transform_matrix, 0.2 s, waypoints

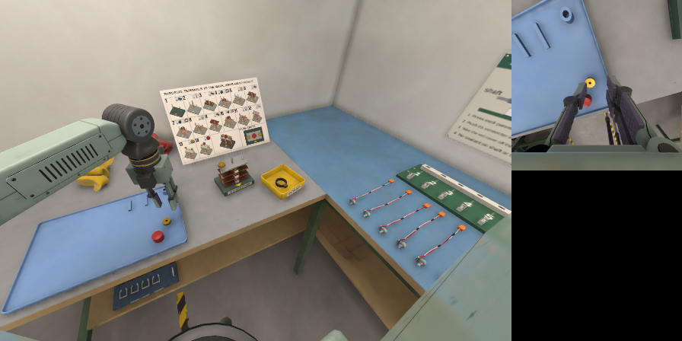R 673 -9 889, 0 0 -100, -43 -90 0, 33. Base. Camera 229 -43 1318, 65 -39 -65, -52 -86 0
matrix: 0.901 -0.433 0.004 0.673 -0.433 -0.901 -0.001 -0.009 0.004 -0.001 -1.000 0.889; gripper: 0.033
base: 0.000 0.000 0.000

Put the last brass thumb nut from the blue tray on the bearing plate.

matrix: 0.976 -0.220 -0.004 0.667 -0.220 -0.976 0.004 0.011 -0.004 -0.003 -1.000 0.862
